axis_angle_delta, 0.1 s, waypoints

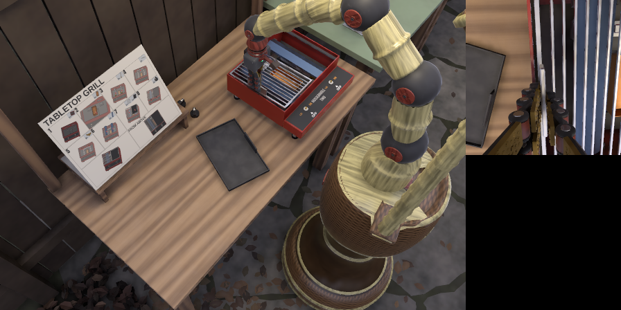R 565 -150 978, -4 -2 -100, -23 -97 3, 6. Base. Camera 184 794 2218, 23 -44 -87, -89 -45 0

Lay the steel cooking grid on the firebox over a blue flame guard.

position: -0.1 0.2 -1.2; rotation: -0.57 -0.82 -0.01 2.5; gripper: 0.0
base: 0.0 -0.1 0.0
